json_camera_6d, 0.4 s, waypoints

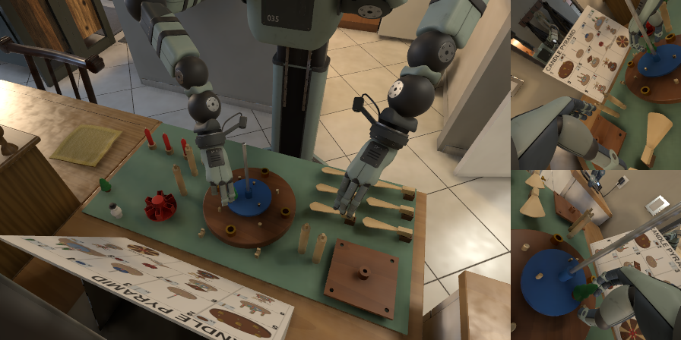R -71 54 709, 0 73 69, 27 66 -70, 30, tips 13 18 105, 21 60 106, 5 60 105, -8 34 50. L 192 42 602, 3 66 75, 66 -58 48, 81, tips 13 10 103, 18 -89 104, 3 -89 105, -11 -90 102. Base. Camera 646, -2 -66 -75
{"right": {"position": [-0.071, 0.054, 0.709], "rotation": [0.962, -0.186, 0.202, 0.274, 0.663, -0.697], "gripper": 0.030, "thumb": [0.013, 0.018, 0.105], "index": [0.021, 0.060, 0.106], "middle": [0.005, 0.060, 0.105], "ring": [-0.008, 0.034, 0.050]}, "left": {"position": [0.192, 0.042, 0.602], "rotation": [-0.751, -0.481, 0.453, 0.660, -0.576, 0.482], "gripper": 0.081, "thumb": [0.013, 0.010, 0.103], "index": [0.018, -0.089, 0.104], "middle": [0.003, -0.089, 0.105], "ring": [-0.011, -0.090, 0.102]}, "base": [0.000, 0.000, 0.000]}

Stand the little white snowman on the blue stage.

{"right": {"position": [-0.224, 0.060, 0.697], "rotation": [0.974, -0.072, 0.217, 0.206, 0.690, -0.694], "gripper": 0.030, "thumb": [0.013, 0.018, 0.105], "index": [0.020, 0.060, 0.106], "middle": [0.005, 0.061, 0.105], "ring": [-0.008, 0.034, 0.055]}, "left": {"position": [0.191, 0.042, 0.602], "rotation": [-0.750, -0.481, 0.453, 0.660, -0.577, 0.481], "gripper": 0.081, "thumb": [0.013, 0.010, 0.103], "index": [0.018, -0.089, 0.104], "middle": [0.003, -0.089, 0.105], "ring": [-0.011, -0.090, 0.102]}, "base": [0.000, 0.000, 0.000]}
